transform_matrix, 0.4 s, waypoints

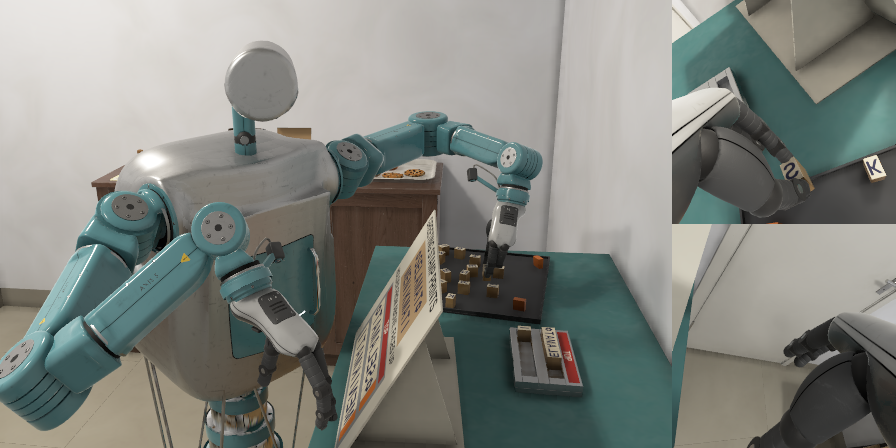R 468 -239 176, 0 0 -100, 100 0 0, 96, tips 15 -12 123, 21 106 124, 4 106 125. L 330 409 111, -32 7 -95, -57 78 25, 8, tips 15 -32 124, 15 -65 125, 7 -44 63. Base. Camera 1032 -710 650, -68 66 -32, 71 71 -3
right matrix: -0.001 1.000 0.000 0.468 1.000 0.001 0.001 -0.239 0.001 0.000 -1.000 0.176; gripper: 0.096; thumb: 0.015 -0.012 0.123; index: 0.021 0.106 0.124; middle: 0.004 0.106 0.125
left matrix: -0.753 -0.575 -0.319 0.330 -0.623 0.779 0.066 0.409 0.211 0.249 -0.945 0.111; gripper: 0.008; thumb: 0.015 -0.032 0.124; index: 0.015 -0.065 0.125; middle: 0.007 -0.044 0.063
base: 0.000 0.000 0.000

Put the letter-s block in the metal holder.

right matrix: 0.000 1.000 -0.001 0.468 1.000 0.000 0.001 -0.239 0.001 -0.001 -1.000 0.176
left matrix: -0.295 -0.923 -0.246 0.415 -0.933 0.333 -0.133 0.367 0.205 0.191 -0.960 0.101; gripper: 0.000; thumb: 0.016 -0.047 0.120; index: 0.017 -0.050 0.121; middle: 0.007 -0.045 0.063
